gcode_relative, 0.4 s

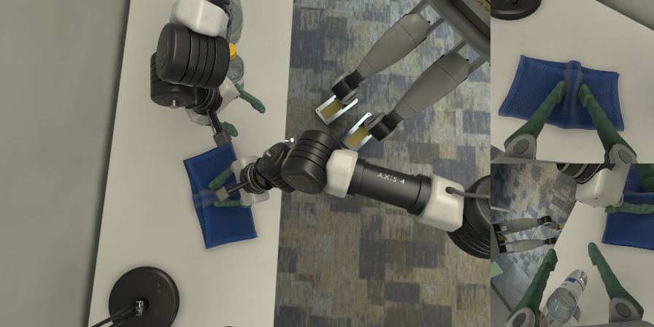R 606 -165 117, -34 32 -88, 92 -5 -38, 68. L 763 -80 24, 52 -24 -82, -42 -91 0, 28. Camera 741 -12 859, -9 -10 -99, -76 65 1

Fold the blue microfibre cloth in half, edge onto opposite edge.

T2 G91 G1 X-1.8 Y1.4 Z-1.0 A-0.1 B-0.2 C0.0 S11.2
